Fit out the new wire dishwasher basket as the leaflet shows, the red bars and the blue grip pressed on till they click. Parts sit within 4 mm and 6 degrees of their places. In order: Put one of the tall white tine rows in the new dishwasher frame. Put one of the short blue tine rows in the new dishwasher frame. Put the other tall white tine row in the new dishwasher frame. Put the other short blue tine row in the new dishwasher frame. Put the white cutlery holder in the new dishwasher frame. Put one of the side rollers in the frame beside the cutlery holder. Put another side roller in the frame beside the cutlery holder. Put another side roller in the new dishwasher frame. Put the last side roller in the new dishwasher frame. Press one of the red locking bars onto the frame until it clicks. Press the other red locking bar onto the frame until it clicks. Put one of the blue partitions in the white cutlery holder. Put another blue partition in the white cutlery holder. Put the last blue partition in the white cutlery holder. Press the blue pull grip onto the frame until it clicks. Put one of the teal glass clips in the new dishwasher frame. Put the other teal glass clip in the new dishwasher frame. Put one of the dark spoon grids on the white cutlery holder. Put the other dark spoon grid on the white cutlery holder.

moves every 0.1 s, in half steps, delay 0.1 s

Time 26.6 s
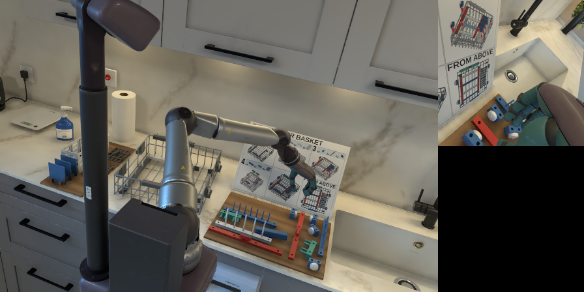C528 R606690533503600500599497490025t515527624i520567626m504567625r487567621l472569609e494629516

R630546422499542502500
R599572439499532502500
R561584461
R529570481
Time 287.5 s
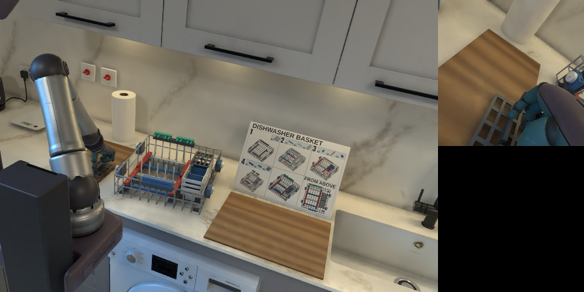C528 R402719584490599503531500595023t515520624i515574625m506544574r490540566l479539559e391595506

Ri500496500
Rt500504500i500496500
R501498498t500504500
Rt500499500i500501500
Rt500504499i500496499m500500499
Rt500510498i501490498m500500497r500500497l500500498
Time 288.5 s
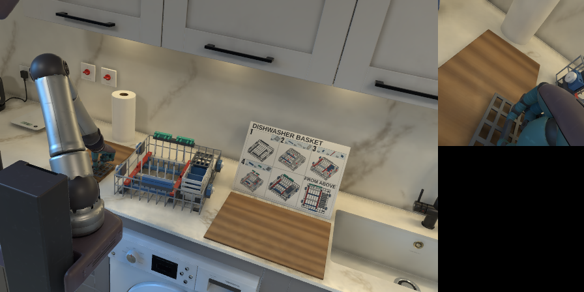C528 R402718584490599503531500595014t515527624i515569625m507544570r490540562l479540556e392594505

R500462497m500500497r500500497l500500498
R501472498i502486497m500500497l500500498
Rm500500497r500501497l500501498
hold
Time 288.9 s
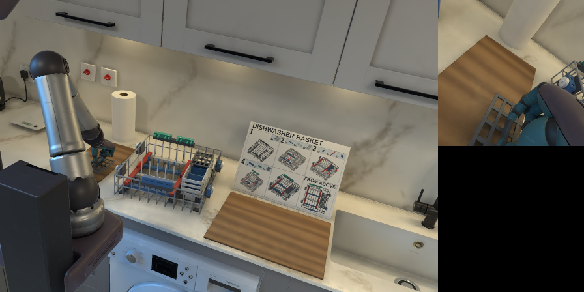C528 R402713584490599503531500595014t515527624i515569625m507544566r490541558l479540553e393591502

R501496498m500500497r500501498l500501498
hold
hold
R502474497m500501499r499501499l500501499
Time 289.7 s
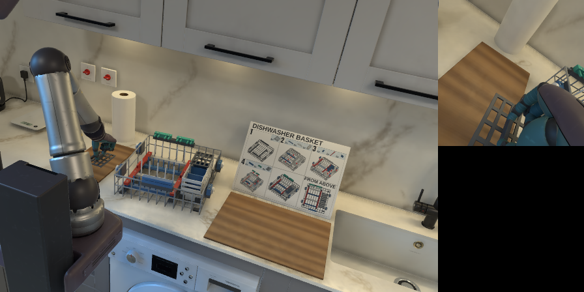C528 R404702583490599503530500595015t515527624i515569625m507545563r490542556l478542551e398586495

R615424473500496497500
R637452466500496497500
R648470465500496497500e605478468
R649482463500496497500e595486473
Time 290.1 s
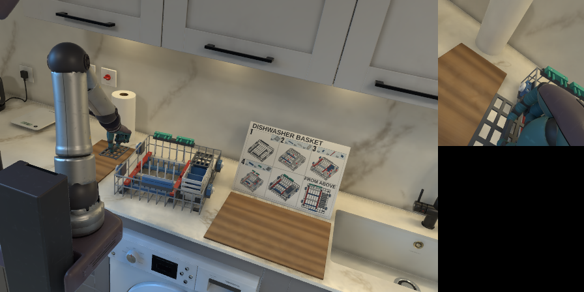C528 R424692579492600503528500596015t515527624i515569625m507545563r490542556l478542551e416579487

R646488464500496497500e585492476
R649490463499494494500e581496478
R657490462499494494500e575500479
R663488461499494494500e574504480
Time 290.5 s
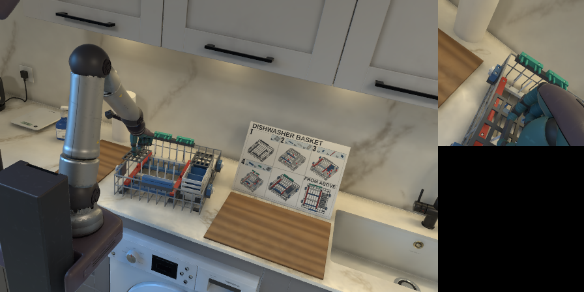C528 R451690573494600502526500597015t515527624i515569625m507545563r490542556l478542551e429578483

R667488459501494496500e575506483
R667488459501494496500
R667488459501494496500
R667490459
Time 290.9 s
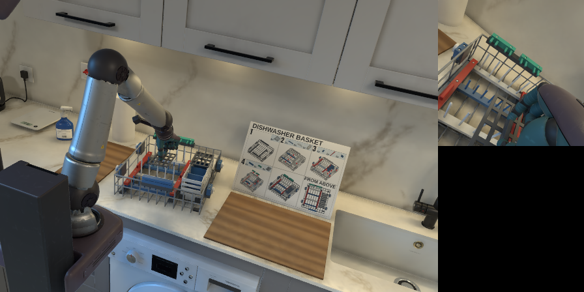C528 R475689567496600502523499597015t515527624i515569625m507545563r490542556l478542551e441580481

R664490459498496496500
R642502463498496496500
R603522472
R560532482
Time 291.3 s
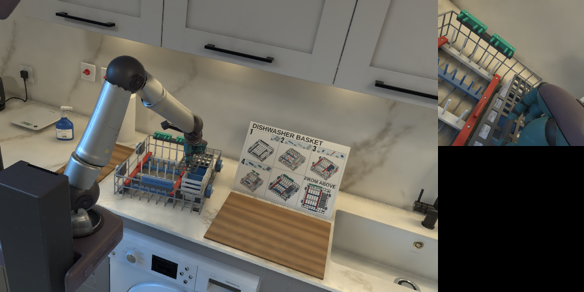C528 R499689562497600501521500598015t515527624i515569625m507545563r490542556l478542551e452583481

R527524490
R510510497501500498500
hold
R498500499
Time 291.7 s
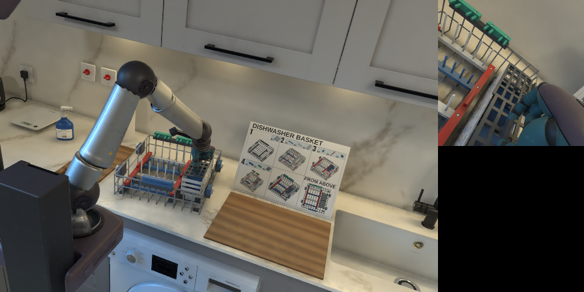C528 R503692561498600501520500598015t515527624i515569625m507545563r490542556l478542551e456585482

hold
hold
R497502498
R497506498502498501500
R497510498
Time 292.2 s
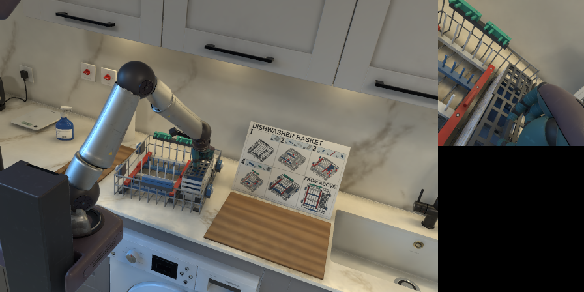C528 R502693561498600501520499598015t515527624i515569625m507545563r490542556l478542551e456585482

R498512499
R496510499
R493506500500500503500
R494506498501500508500
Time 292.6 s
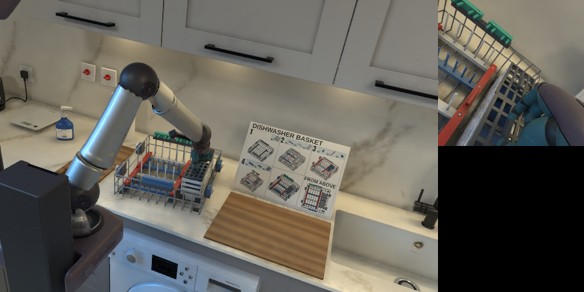C528 R502695561497600501519499598015t515527624i515569625m507545563r490542556l478542551e458586482

R500506497504500515500
R502506497504500515500
R505506496503500512500
hold
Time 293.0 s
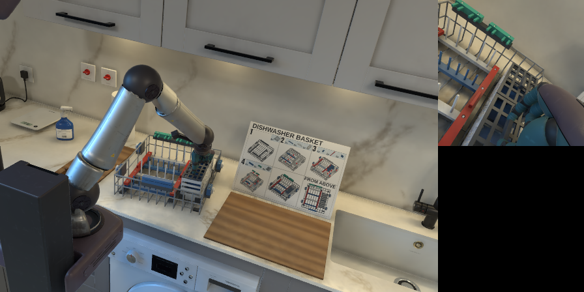C528 R502696561490599503520499598015t515527624i515569625m507545563r490542556l478542551e461587482

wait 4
R498500499
R496500499
hold
hold
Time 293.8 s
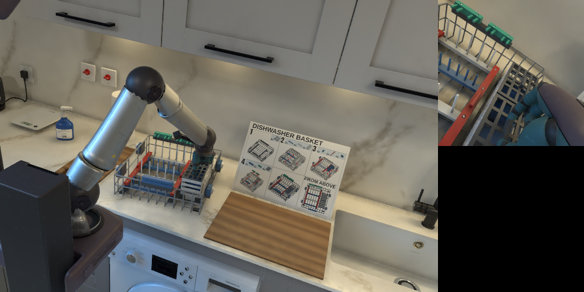C528 R502696561488599503520499598015t515527624i515569625m507545563r490542556l478542551e461587482

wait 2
Rt500507498i501493498
Rt500499500i500499500
Rt500498500i500502500
Rt500496500i500504500
Rt500493500i500507500m500499503r500499502l500499501
Rt500492500i500505500m500499507r500499504l501498505
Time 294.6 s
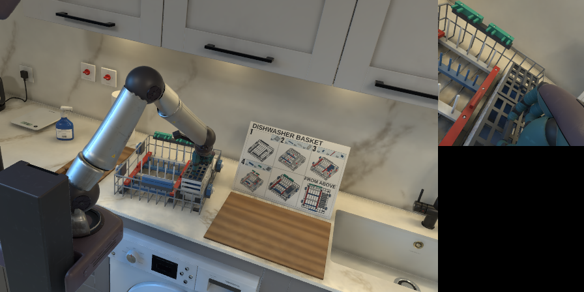C528 R502696561488599503520499598019t515524624i515572625m507545563r490542556l478542551e461587482

Rt501493500i501502500m500498507l500499503
Rt501494500m500500506r500499506l501498503
R501488496i500499500m500500505l501498503
R500468493499502502500r500500505
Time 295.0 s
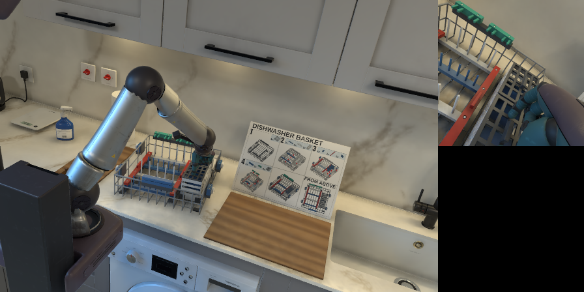C528 R502696561488599503520499598027t515517624i515575625m507543571r490540562l478539555e461587482

R501440481499508504500t500501500r500500502
R504416461494516511500t500503500r500500502l500500502
R507404440493524517500
R510402423491530523500
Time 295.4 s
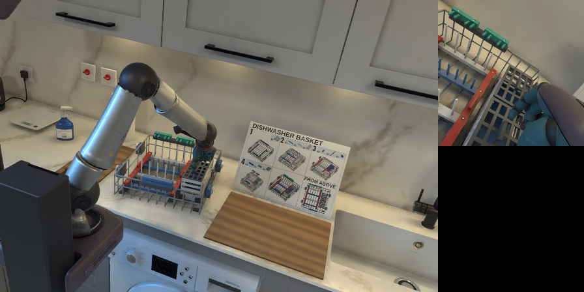C528 R502687557485599502525501597027t516517624i515575625m507543574r490540566l479538558e453583478

R511404414489534524500m500500501l500501501
R512404412488536526500
R512404409487536525500
R512404409485536524500
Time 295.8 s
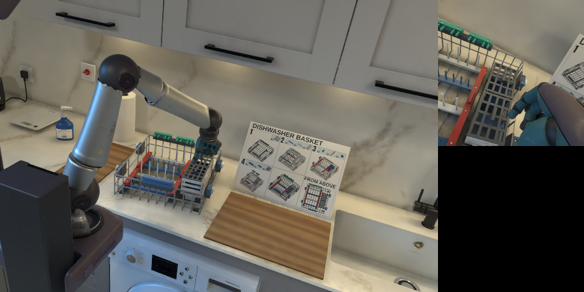C528 R503671544472596501541511590026t516518624i515575625m507543574r490540566l478539560e443578472

R512406409482536524500
R511406411482536524500
R510414418482532521500
R509426430484526518500
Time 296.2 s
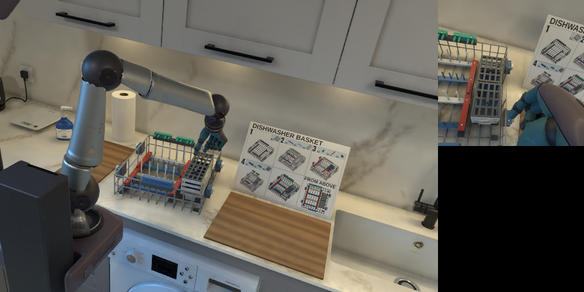C528 R505656530460592500556525579026t516518624i515575625m507543574r490540566l478539560e436576468

R507448450488518513500
R504470471
hold
hold
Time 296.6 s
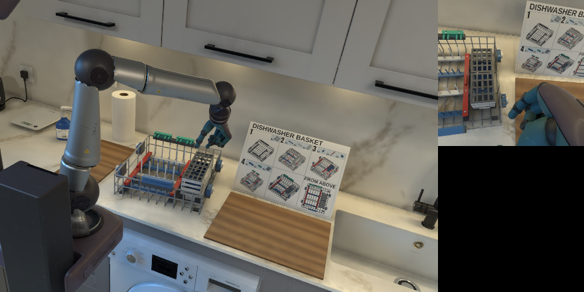C528 R506647522454589499562534571026t516518624i515575625m507543574r490540566l478539560e435576467

hold
hold
hold
hold
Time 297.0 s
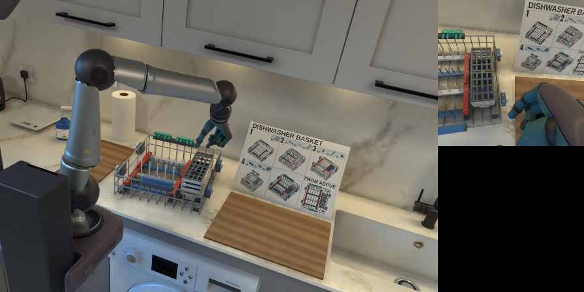C528 R506647522453588498562534571026t516518624i515575625m507543574r490540566l478539560e435576467

hold
hold
hold
hold
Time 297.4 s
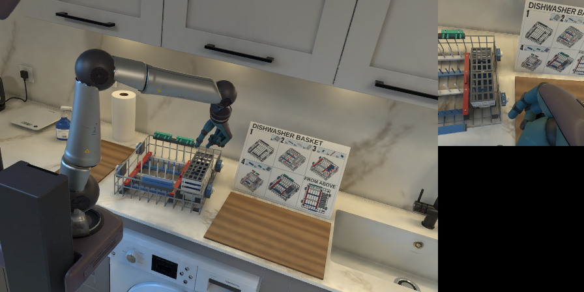C528 R506647522453588498562534571026t516518624i515575625m507543574r490540566l478539560e435576467

done
